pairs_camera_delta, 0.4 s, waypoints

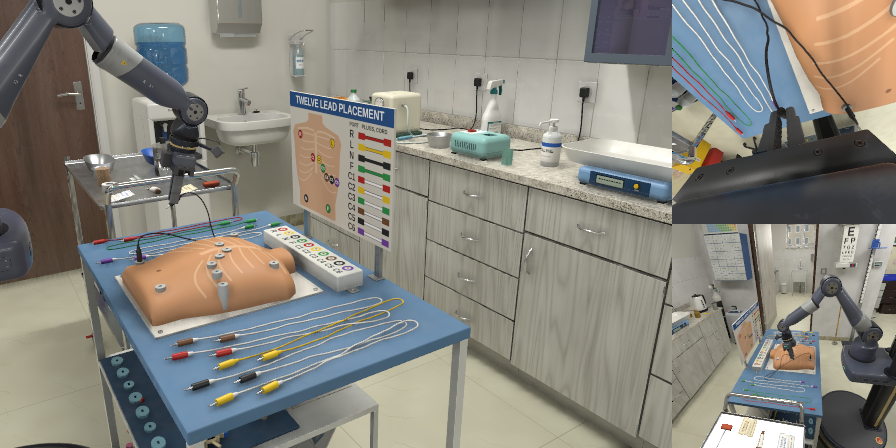R -402 -66 1414, -25 93 28, 43 37 -82, 10. Base. Camera 563, -1 -95 -32

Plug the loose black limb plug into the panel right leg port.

position x=+118 y=-26 z=+19 rotation rx=+11.6 ry=+8.1 rz=-22.0 grip=-10 | base forward=+0 left=+0 turn_left=+0.0
